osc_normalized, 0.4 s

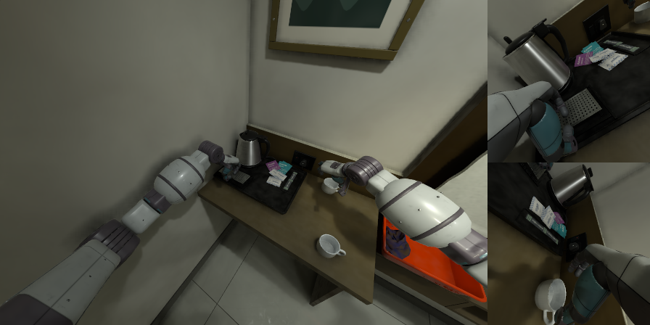R 757 -416 867, 28 -42 -86, 84 55 1, 86, tips 22 5 153, 30 111 155, 6 112 154. L 810 94 805, -6 4 -100, -85 53 7, 11, tips 25 -38 133, 26 -82 135, 9 -56 79. Base. Head 2 42. Camera 189 3 1470, 74 3 -67, 4 -100 0

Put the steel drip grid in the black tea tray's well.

[0.000, 0.000, 0.000, 0.000, 0.000, 0.000, -0.45, 0.000, 0.000, 0.000, 0.000, 0.000, 0.000, 0.000, 0.000, 0.000, -0.009, -0.005, -0.012, -0.001, 0.022, 0.014, 1.00, 0.000, 0.000, 0.000, 0.000, 0.000, 0.000, 0.000, 0.000, 0.000, 0.000, 0.000, 0.000, 0.000, 0.000]
